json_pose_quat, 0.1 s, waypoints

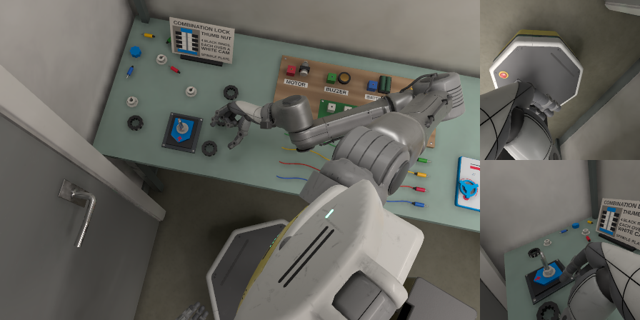R 395 -269 888, 26 67 -69, 92 -39 -4, 44, tips 12 10 134, 16 93 136, 7 47 80, -11 44 71. L 216 181 728, -13 -99 1, 16 -1 99, 104, tips 9 10 133, 25 -112 135, 6 -113 135, -11 -113 131. Base. Camera 162 35 1920, 14 -25 -96, -85 -52 1
{"right": {"position": [0.395, -0.269, 0.888], "rotation": [0.232, -0.773, -0.499, -0.316], "gripper": 0.044, "thumb": [0.012, 0.010, 0.134], "index": [0.016, 0.093, 0.136], "middle": [0.007, 0.047, 0.080], "ring": [-0.011, 0.044, 0.071]}, "left": {"position": [0.216, 0.181, 0.728], "rotation": [0.705, 0.702, 0.011, -0.102], "gripper": 0.104, "thumb": [0.009, 0.010, 0.133], "index": [0.025, -0.112, 0.135], "middle": [0.006, -0.113, 0.135], "ring": [-0.011, -0.113, 0.131]}, "base": [0.000, 0.000, 0.000]}

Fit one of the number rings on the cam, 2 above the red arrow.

{"right": {"position": [0.400, -0.262, 0.857], "rotation": [0.193, -0.825, -0.409, -0.340], "ring": [-0.011, 0.044, 0.072]}, "left": {"rotation": [0.705, 0.702, 0.008, -0.101], "middle": [0.007, -0.113, 0.135]}, "base": [-0.001, 0.000, 0.000]}
